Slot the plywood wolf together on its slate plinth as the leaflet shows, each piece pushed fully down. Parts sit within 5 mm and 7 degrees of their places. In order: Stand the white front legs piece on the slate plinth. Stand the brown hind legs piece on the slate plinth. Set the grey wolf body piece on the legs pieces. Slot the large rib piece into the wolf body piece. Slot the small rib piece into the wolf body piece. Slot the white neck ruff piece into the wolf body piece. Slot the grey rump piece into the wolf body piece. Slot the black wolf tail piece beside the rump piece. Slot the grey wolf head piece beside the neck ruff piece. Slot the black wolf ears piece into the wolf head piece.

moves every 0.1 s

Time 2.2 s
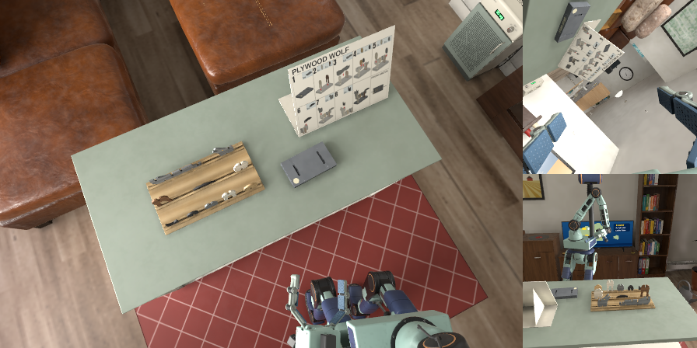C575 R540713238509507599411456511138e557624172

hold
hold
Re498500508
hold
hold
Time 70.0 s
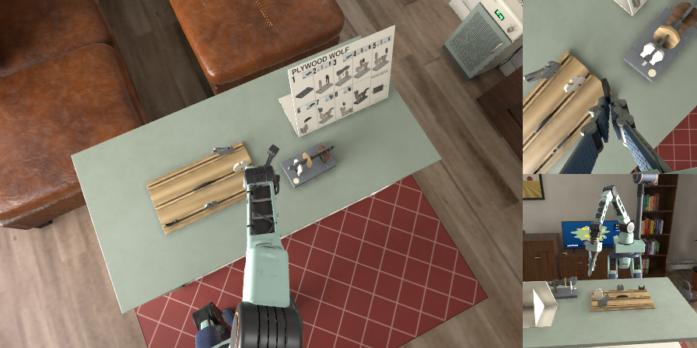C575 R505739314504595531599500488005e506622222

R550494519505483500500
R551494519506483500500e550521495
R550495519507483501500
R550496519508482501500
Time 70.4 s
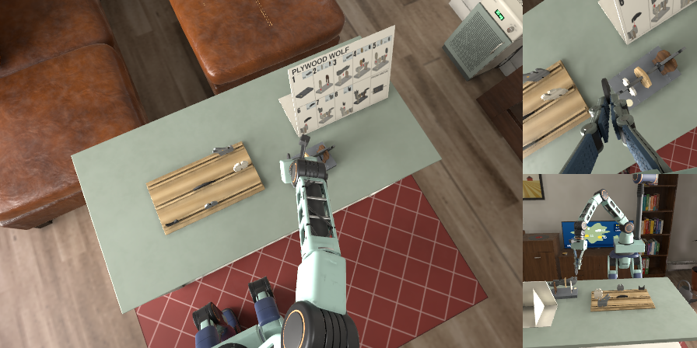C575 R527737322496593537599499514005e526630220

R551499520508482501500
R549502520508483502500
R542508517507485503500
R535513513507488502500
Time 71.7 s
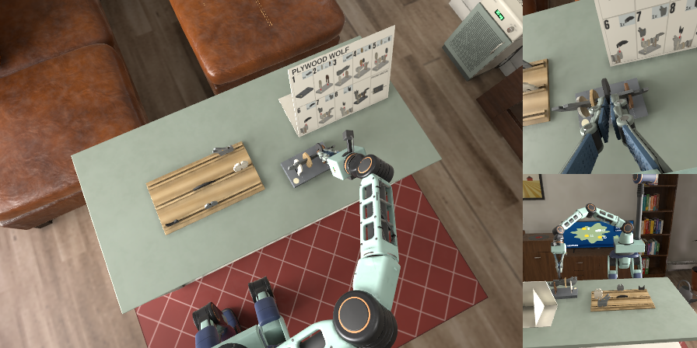C575 R557744334477586546588498548005e551657221

R500502500
R500504500500499501500
R500505500
R501505500
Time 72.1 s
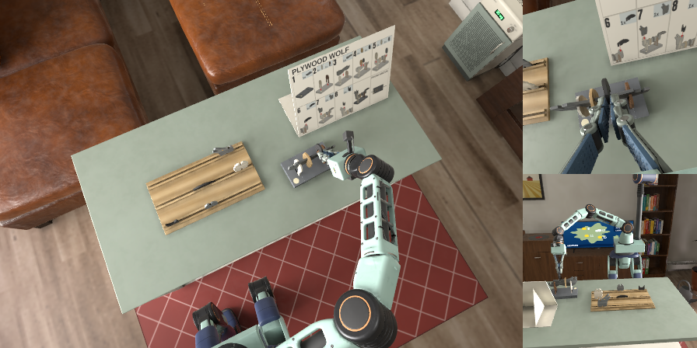C575 R557745334476586546587499549005e551659221

R500505500
R500506500
R500506500
R500506500
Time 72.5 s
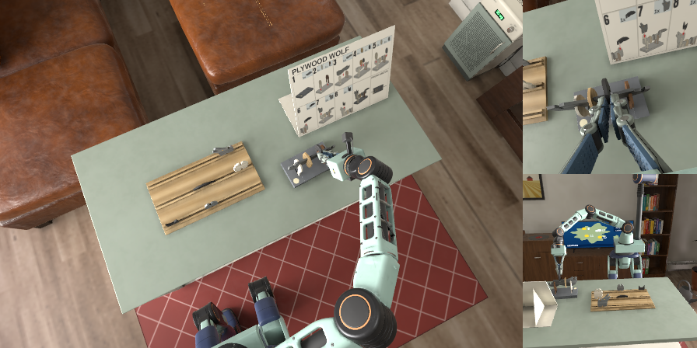C575 R557748334476586546587499549005e551660222

R500506500
R500506500
R500506500
R500506500
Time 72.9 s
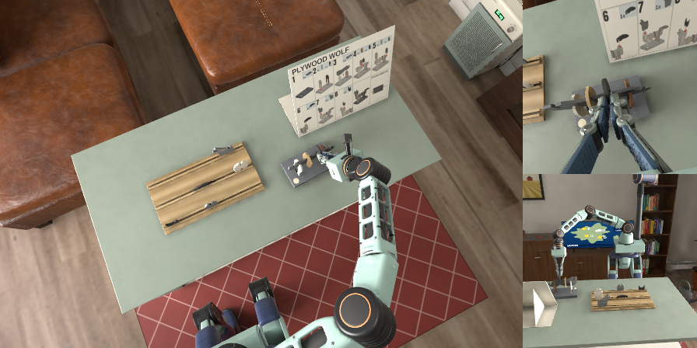C575 R557750334476586546587499549005e552661222

R500505500
R499505500
R499505500
R500506500
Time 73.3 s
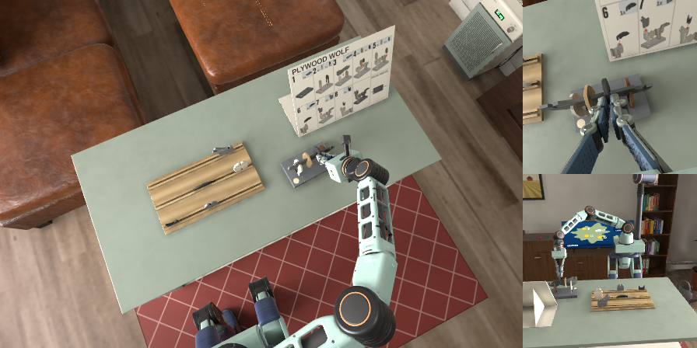C575 R557753334476586546587499549005e552662223

R500506500
R500505500
R500505500
R500506500
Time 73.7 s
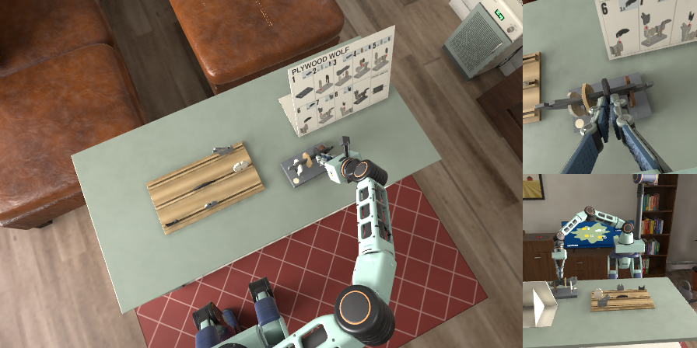C575 R557755334476586546587499549005e552663223

R500506500
R500506500
R500506500
R500505500
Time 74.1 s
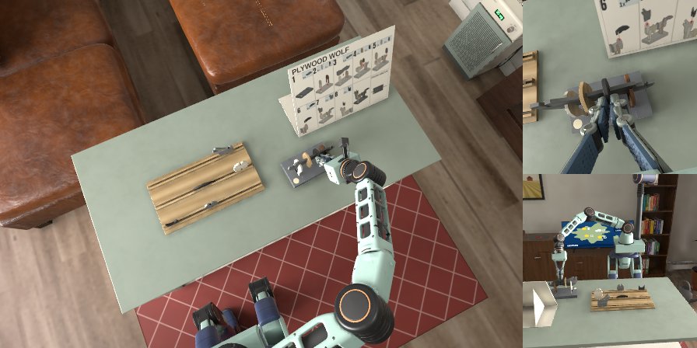C575 R557758334476586546587499549005e553665223

R500505500
R500506500
R500506500
R500504500
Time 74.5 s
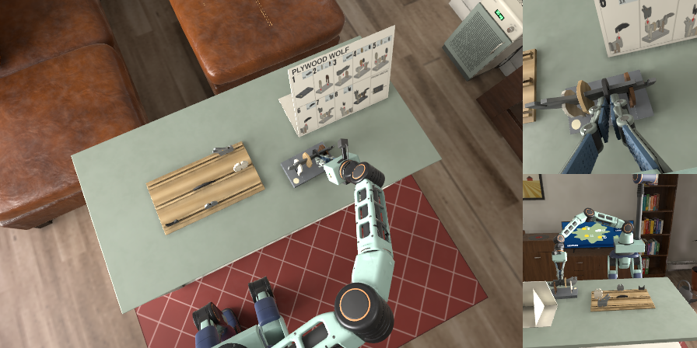C575 R557760334476585546587499549005e553666224

R500503500
hold
R500500500
hold
hold
